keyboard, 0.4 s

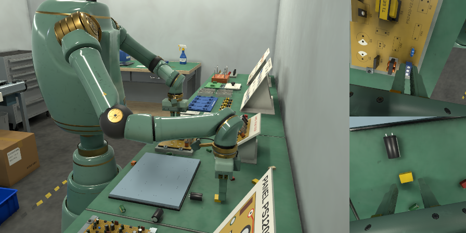R 138 476 716, 0 100 0, 16 0 99, 42. L 2 459 1221, 0 100 0, -96 0 28, 11. Base. Camera 1306, 0 32 95, 100 0 0

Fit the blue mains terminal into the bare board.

L> f3 z14
